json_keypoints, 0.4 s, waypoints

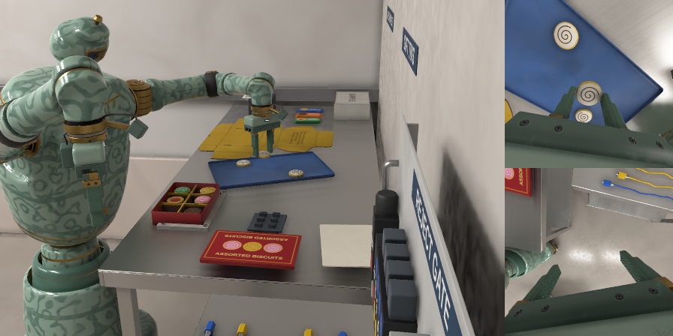R 641 -437 269, 0 1 -100, 71 -70 -1, 110. L 481 422 79, 1 -1 -100, -41 -91 1, 46. Base. Camera 1315 -1041 651, -48 80 -35, 86 50 -3
{"right": {"points": [640.8, -438.3, 388.9, 594.5, -391.8, 269.2, 687.2, -482.9, 268.5]}, "left": {"points": [479.6, 423.7, 198.7, 467.2, 392.0, 79.0, 493.9, 452.3, 78.5]}, "base": [0.0, 0.0, 0.000]}

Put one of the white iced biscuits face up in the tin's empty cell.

{"right": {"points": [641.1, -438.4, 388.6, 594.7, -391.9, 269.0, 687.4, -483.0, 268.2]}, "left": {"points": [457.2, 258.4, 204.6, 444.3, 228.9, 84.7, 470.4, 286.8, 84.5]}, "base": [-0.1, 0.0, 0.000]}
